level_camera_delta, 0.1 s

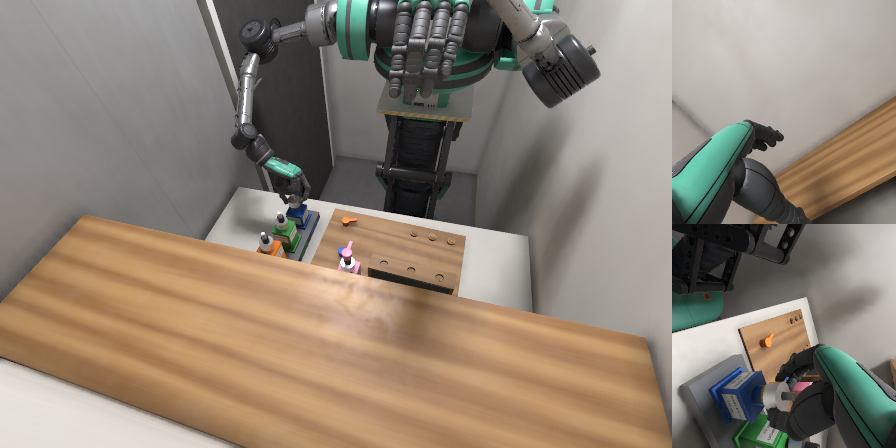R -182 724 670, 3 88 -47, 100 0 6, 30, tips 16 25 124, 24 70 125, 6 69 125, -10 43 56, -22 42 51. L 70 231 394, -14 87 -48, 24 50 83, 96, tips 15 12 123, 21 -106 124, 4 -106 125, -13 -107 122, -28 -104 102. Base. Camera 855, -6 78 62, 100 8 0

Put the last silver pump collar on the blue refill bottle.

R500508500500500500485t501509498i499495500m500496498r500501500l500500500 L500500500
